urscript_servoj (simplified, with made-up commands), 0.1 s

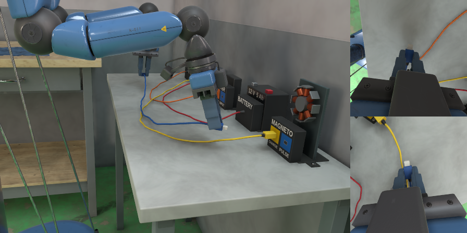R joints 12 1 101 -4 -85 16, 495 -319 909, 27 -13 -95, -46 -89 -1, 16. L joints 2 -1 103 -11 -104 81, 424 270 905, -4 18 -98, 100 -6 -5, 16. Torso joints 793. Base. Camera 222 -982 1162, 25 91 -33, 97 -25 4
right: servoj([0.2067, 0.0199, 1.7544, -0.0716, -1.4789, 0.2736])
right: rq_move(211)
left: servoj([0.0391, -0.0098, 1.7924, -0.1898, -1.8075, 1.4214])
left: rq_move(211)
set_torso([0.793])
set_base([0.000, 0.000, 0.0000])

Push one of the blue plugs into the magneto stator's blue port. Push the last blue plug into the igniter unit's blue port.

right: servoj([0.2803, 0.0996, 1.6484, -0.0107, -1.4256, 0.0548])
right: rq_move(255)
left: servoj([-0.0156, 0.0110, 1.7783, -0.1583, -1.7824, 1.3286])
left: rq_move(255)
set_base([0.000, 0.000, -0.0001])
